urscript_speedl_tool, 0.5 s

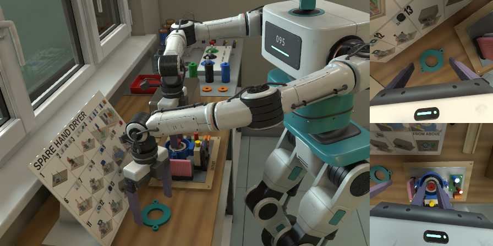R -76 657 1038, 0 100 0, 34 0 94, 34. L -143 725 809, 1 100 0, 59 0 81, 118. Base. Camera 764, -4 50 87, 100 8 0

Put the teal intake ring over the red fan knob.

speedl(in_tool([-0.001, 0.000, 0.000, 0.01, 0.00, -1.93]), a=5) # right
rq_move(188) # right
speedl(in_tool([0.000, 0.000, 0.000, 0.00, 0.00, 0.00]), a=5) # left
rq_move(19) # left
set_base([0.000, 0.000, 0.000])
